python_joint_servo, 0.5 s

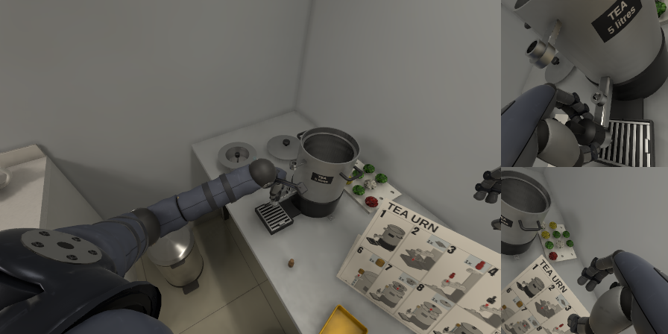R joints 111 59 -95 122 -104 73 -124, 501 -200 452, 0 0 -100, 98 18 0, 41, tips 15 19 124, 23 75 126, 6 75 126, -10 40 66, -22 39 60. L joints 28 31 -38 99 16 -75 43, 571 202 155, 0 1 -100, -100 -7 0, 28, tips 16 -25 124, 24 -68 125, 6 -68 125, -9 -40 58, -21 -40 53. Torso joints 799. Base. Camera 120 40 763, 61 35 -71, 50 -87 0
right.servo_j([1.934, 1.038, -1.662, 2.132, -1.820, 1.274, -2.170])
right.gripper.move(0.041)
right.move_thumb(0.015, 0.019, 0.124)
right.move_index(0.023, 0.075, 0.126)
right.move_middle(0.006, 0.075, 0.126)
right.move_ring(-0.010, 0.040, 0.066)
right.move_little(-0.022, 0.039, 0.060)
left.servo_j([0.482, 0.546, -0.662, 1.734, 0.287, -1.302, 0.744])
left.gripper.move(0.028)
left.move_thumb(0.016, -0.025, 0.124)
left.move_index(0.024, -0.068, 0.125)
left.move_middle(0.006, -0.068, 0.125)
left.move_ring(-0.009, -0.040, 0.058)
left.move_little(-0.021, -0.040, 0.053)
torso.move(0.799)
base.move(0.000, 0.000, 0.000)

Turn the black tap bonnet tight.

right.move_little(-0.021, 0.039, 0.060)
left.servo_j([0.615, 0.712, -0.757, 1.568, 1.032, -0.991, -0.215])
left.gripper.move(0.013)
left.move_thumb(0.017, -0.047, 0.117)
left.move_index(0.022, -0.057, 0.122)
left.move_middle(0.006, -0.058, 0.122)
left.move_ring(-0.010, -0.041, 0.057)
left.move_little(-0.021, -0.041, 0.051)
